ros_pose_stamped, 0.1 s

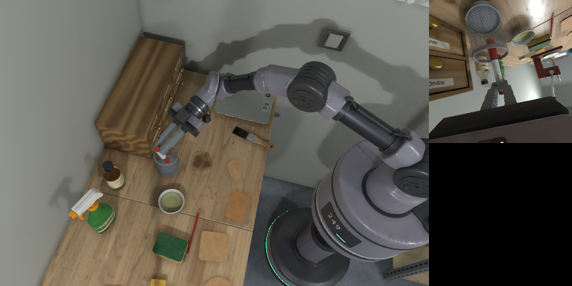R 540 -466 170, 91 26 -34, -27 96 0, 15. Camera 699 5 1069, -30 -39 -87, -85 52 6
pose: {position: {x: 0.5396, y: -0.4659, z: 0.1699}, orientation: {x: -0.113, y: 0.810, z: 0.079, w: 0.570}}
gripper: {position: 0.0154}

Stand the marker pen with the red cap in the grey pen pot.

pose: {position: {x: 0.5368, y: -0.4660, z: 0.1439}, orientation: {x: -0.113, y: 0.811, z: 0.078, w: 0.569}}
gripper: {position: 0.0001}
